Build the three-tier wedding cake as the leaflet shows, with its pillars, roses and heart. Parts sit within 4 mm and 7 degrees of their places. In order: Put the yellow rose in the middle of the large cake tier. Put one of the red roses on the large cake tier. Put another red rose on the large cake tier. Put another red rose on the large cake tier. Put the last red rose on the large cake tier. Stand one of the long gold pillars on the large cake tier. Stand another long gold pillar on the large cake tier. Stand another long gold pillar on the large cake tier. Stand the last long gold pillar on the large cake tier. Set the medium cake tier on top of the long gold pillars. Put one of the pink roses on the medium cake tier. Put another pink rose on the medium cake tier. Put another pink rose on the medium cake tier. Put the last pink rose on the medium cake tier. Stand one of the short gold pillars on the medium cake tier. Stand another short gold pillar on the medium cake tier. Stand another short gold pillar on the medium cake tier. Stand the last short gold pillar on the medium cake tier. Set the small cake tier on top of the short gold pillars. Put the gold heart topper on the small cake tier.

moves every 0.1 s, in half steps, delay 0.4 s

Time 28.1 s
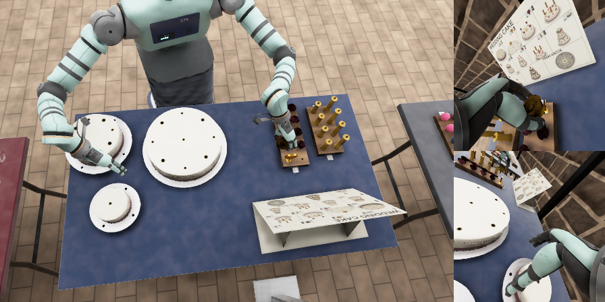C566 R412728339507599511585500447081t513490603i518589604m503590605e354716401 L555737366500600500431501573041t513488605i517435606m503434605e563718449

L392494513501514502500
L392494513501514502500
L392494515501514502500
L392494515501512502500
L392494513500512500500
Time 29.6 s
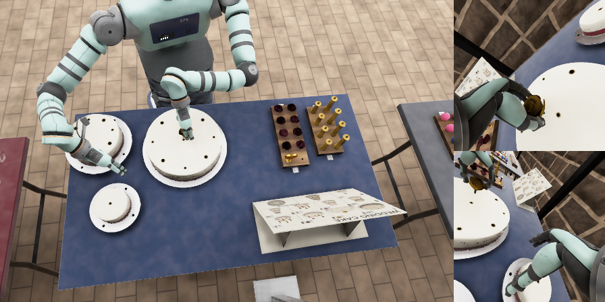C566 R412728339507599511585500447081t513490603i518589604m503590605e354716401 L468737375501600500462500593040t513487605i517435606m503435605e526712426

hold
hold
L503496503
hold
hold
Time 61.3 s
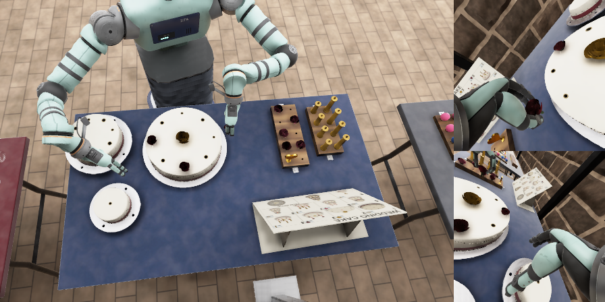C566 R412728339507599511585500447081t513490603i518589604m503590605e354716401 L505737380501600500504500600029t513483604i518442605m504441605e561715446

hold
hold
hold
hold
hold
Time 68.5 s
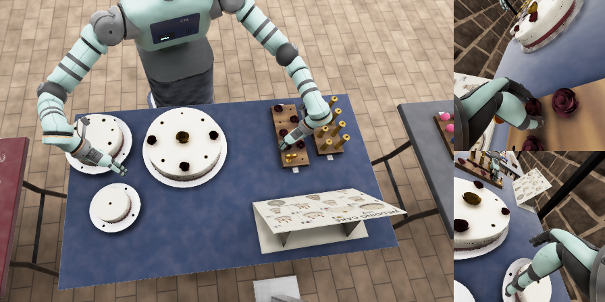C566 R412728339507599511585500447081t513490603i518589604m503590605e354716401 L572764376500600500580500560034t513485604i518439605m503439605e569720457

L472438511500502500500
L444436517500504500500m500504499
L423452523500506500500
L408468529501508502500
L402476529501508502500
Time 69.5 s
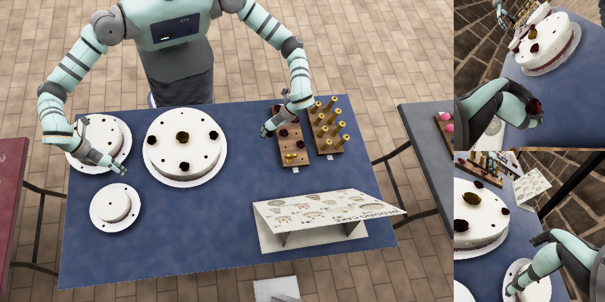C566 R412728339507599511585500447081t513490603i518589604m503590605e354716401 L546747383501600500584499555029t513483604i518441605m503441605e574718465

L401478527501508502500e482508475
L402480529501508502500
L402482529501506502500
L402482529499506503500
L402486529499508503500
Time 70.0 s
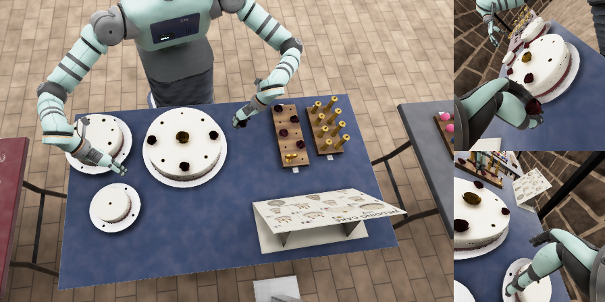C566 R412728339507599511585500447081t513490603i518589604m503590605e354716401 L518741391501600500587499549028t512482604i517442605m503441605e572719461

L402490529501508502500
L402490529500508500500e454506453
L402488529500508500500e448506453
L403490531501506502500e445504452
L408494529501506502500e445504457
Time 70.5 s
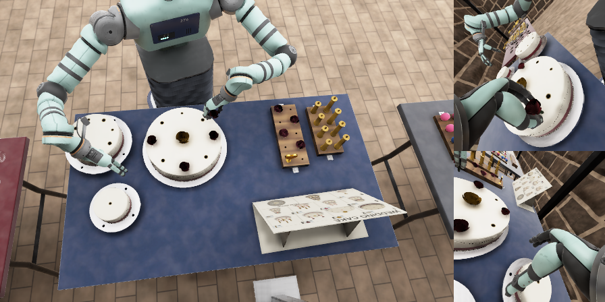C566 R412728339507599511585500447081t513490603i518589604m503590605e354716401 L491738398500600500590500543028t512482604i517442605m503442605e565719451

L433508521
L458520514498504501500
L482516509
hold
L501498502501500502500
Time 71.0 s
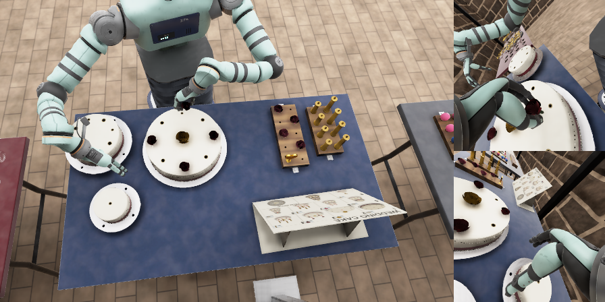C566 R412728339507599511585500447081t513490603i518589604m503590605e354716401 L466738405501600500593499538028t512482604i517442605m503442605e550719439

hold
L503498501
L503510503
L505524502
L503526503
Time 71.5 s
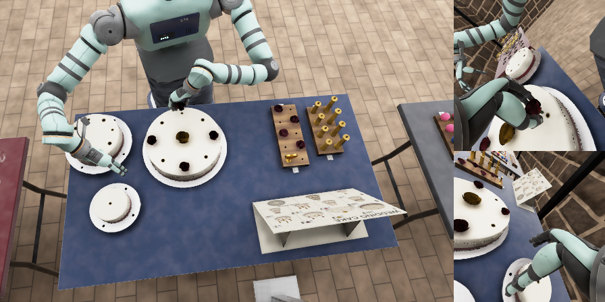C566 R412728339507599511585500447081t513490603i518589604m503590605e354716401 L463740406500600500593500537028t512482604i517442605m503442605e548722439

L501524504
L501524504
L501522502
L501510502
hold
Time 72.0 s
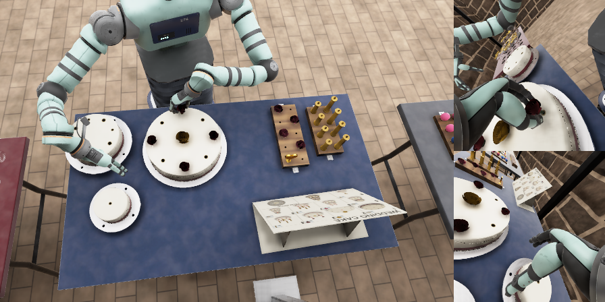C566 R412728339507599511585500447081t513490603i518589604m503590605e354716401 L464746406500600500593500537028t512482604i517442605m503442605e549726441

hold
Lt502489498
hold
hold
L503496501
hold
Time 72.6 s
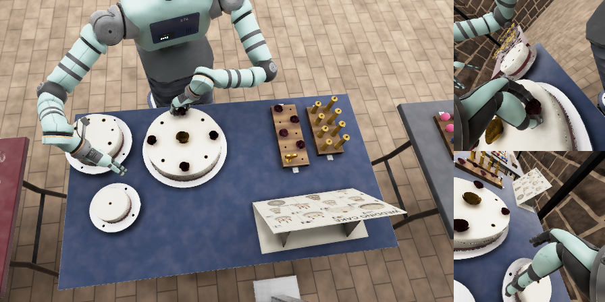C566 R412728339507599511585500447081t513490603i518589604m503590605e354716401 L464749406500600500593500537028t512482604i517442605m503442605e548728443

hold
Lt501492499i500505499m500503499
L501496504t500497500i500502500m500501500
Lt500501500i500499500m500499500
L501496502t500501500i500499500m500498500
Lt500502500i500498500m500498500
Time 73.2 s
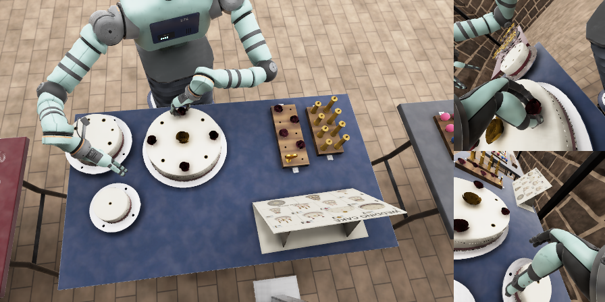C566 R412728339507599511585500447081t513490603i518589604m503590605e354716401 L464749406500600500593500537028t513482604i517442605m503442605e549728443

Lt500502500i500498500m500498500
Lt500504500i500496500m500497500
Lt500503500i500497500
hold
L501492504t500499500i500499500m500497500
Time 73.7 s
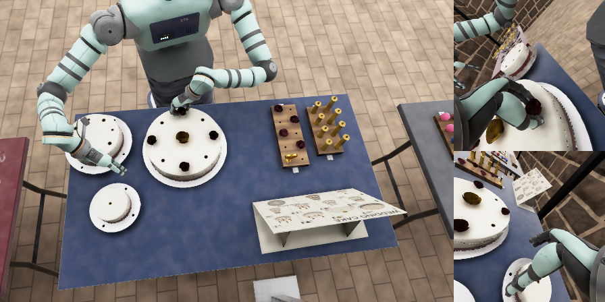C566 R412728339507599511585500447081t513490603i518589604m503590605e354716401 L464749406500600500593500537033t513485605i518439605m503439605e549728443

L503470503t500499500i500499500
L512448504500498500500i500499500e510470486
L543446507500496500500i500499500e534470506
L577458511500494500500e561474530
L599474514500490500500e572482554
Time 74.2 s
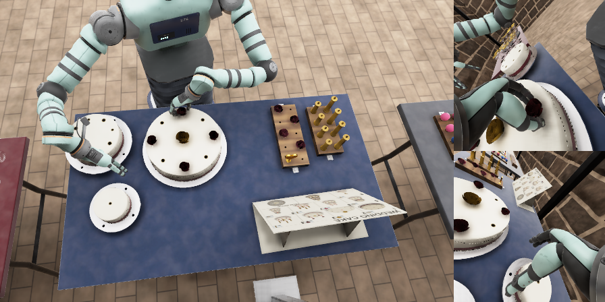C566 R412728339507599511585500447081t513490603i518589604m503590605e354716401 L464748406500600500593500537039t513487604i518436605m503435605e549726442

L608490513500490500500
L609494512500490500500
L608496513502490499500
L608496514501490497500e552488581
L608496514499490498500e544490582
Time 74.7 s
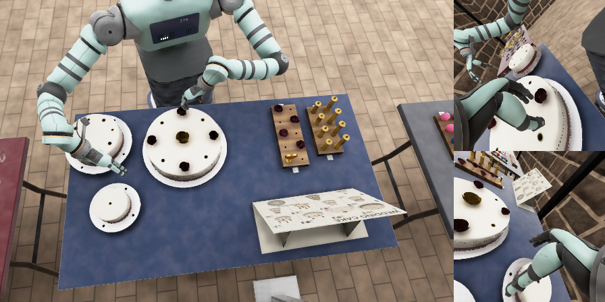C566 R412728339507599511585500447081t513490603i518589604m503590605e354716401 L482737408500600500590501543040t513487604i518435605m503434605e565720452

L610496514500490500500e540484581
L609496512502490499500e534480577
L608496513501490497500e525478572
L608496513499490498500e519480568
L610496514500488500500e515480561
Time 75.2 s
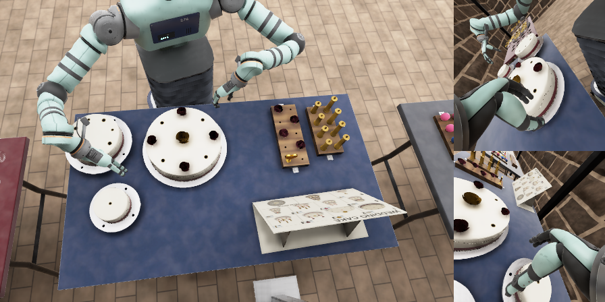C566 R412728339507599511585500447081t513490603i518589604m503590605e354716401 L512737411500600499586501551040t513487604i518435605m503434605e579716475

L608496514502488499500e511480551
L608496513501490497500
L609498512501490497500
L608496513500490500500
L608496513500490500500
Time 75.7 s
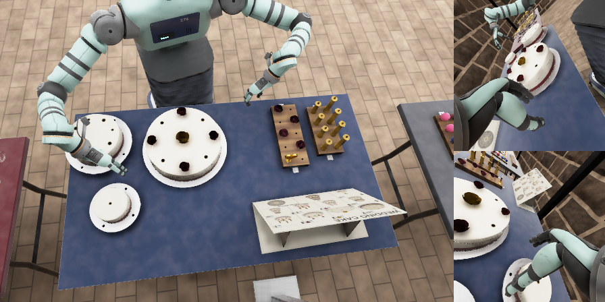C566 R412728339507599511585500447081t513490603i518589604m503590605e354716401 L542736414499600499580501559040t513487604i518435605m503434605e585710494

L610496514501490497500
L610496514501488497500
L608496513499488498500
L608496513499490498500
L608496513501490497500
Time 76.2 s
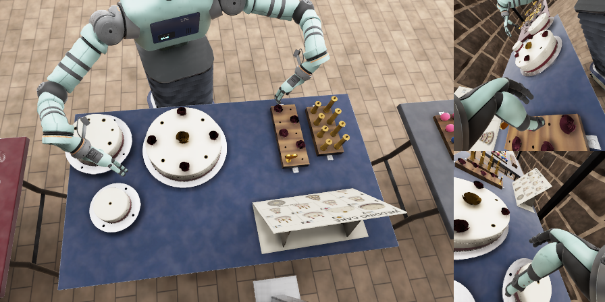C566 R413727339507599511585500447081t513490603i518589604m503590605e354716401 L571735417499600500575501567040t513487604i518435605m503434605e586705502

L608498514501488497500
L608498513501488497500
L603500512501490497500
L576514509501492497500
L546524508
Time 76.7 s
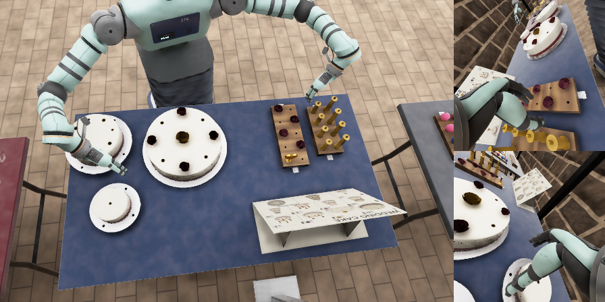C566 R413727339507599511585500447081t513490603i518589604m503590605e354716401 L601734420499600499568501574040t513487604i518435605m503434605e586703498

L522516507501498497500
L505504502
hold
hold
hold
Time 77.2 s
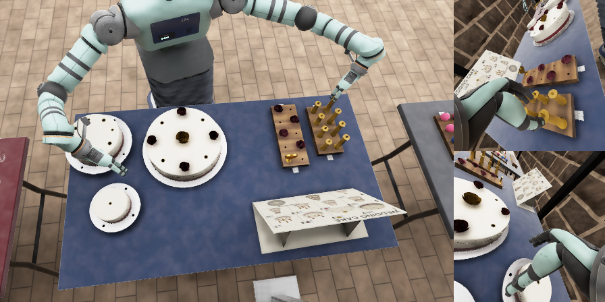C566 R413728339507599511585500447081t513490603i518589604m503590605e354716401 L622737422499600500562501578040t513487604i518435605m503434605e586702486

hold
L497498503
L495498504
hold
hold
hold
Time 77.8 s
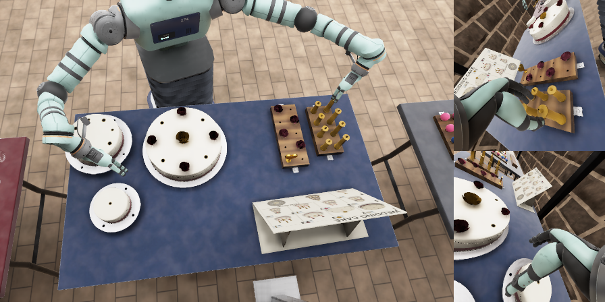C566 R413728339507599511585500447081t513490603i518589604m503590605e354716401 L623738422500600500562500578040t513487604i518435605m503434605e586702486

L498522501t500495500i500505500m500505500
L499544503
L497546503t500495500i500505500m500505500
L497538503t500495500i500505500m500505500
L499520503t500496500i500505500m500505500
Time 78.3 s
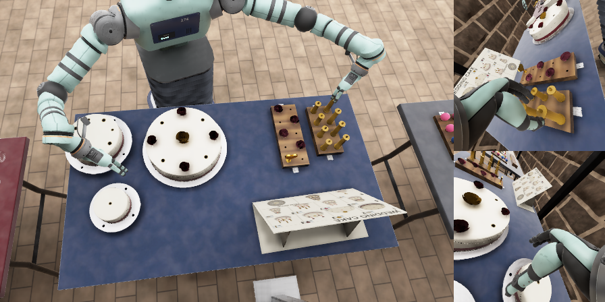C566 R413727339507599511585500447081t513490603i518589604m503590605e354716401 L622740422500600500562500578038t513486605i518436605m503435605e585703486

L496504501t500496500i500505500m500505500
Lt500495500i500505500m500505500
Lt500495500i500505500m500505500
Lt500495500i500505500m500505500
Lt500500499i500501500m500505500
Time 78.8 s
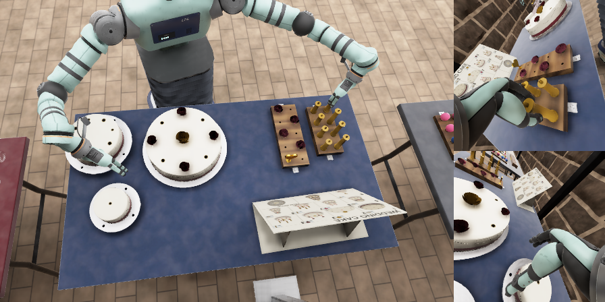C566 R413727339507599511585500447081t513490603i518589604m503590605e354716401 L622749422500600500562500578023t513479605i518444605m503443605e585707486

Lm500506500
Lt500495499i500503499m501501499
L499494503t501488498i500507498m501501499
L499474503t500489498i500506499
L497448503t500489497i499506498m500503498
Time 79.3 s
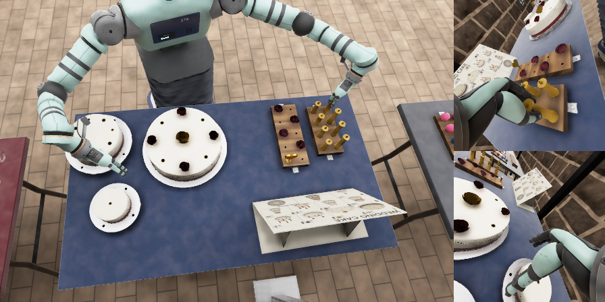C566 R413728339507599511585500447081t513490603i518589604m503590605e354716401 L622749422500600500562500578015t513477604i518448606m503450606e585707486

L496422501t501489497i499508497m500504498
L492402501t501488497i499509497
L471402492t501488496m500504498
L448416481500498500500t501487496
L425440473500496500500t502486496i500510497m500505498
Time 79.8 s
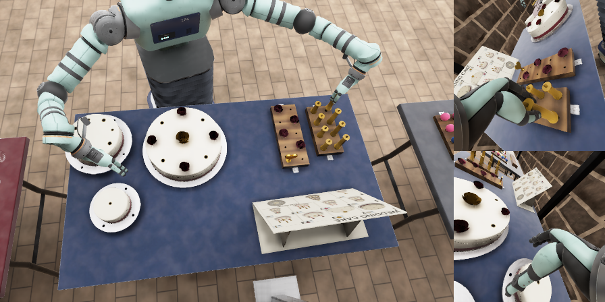C566 R413727339507599511585500447081t513490603i518589604m503590605e354716401 L622739422500600500562500578013t513474604i518449605m503449605e585703487

L411460470498496501500t502484495i500511496
L405478465499496503500
L400490463499496503500i499511496
L400496461499496503500
L400498463499496503500
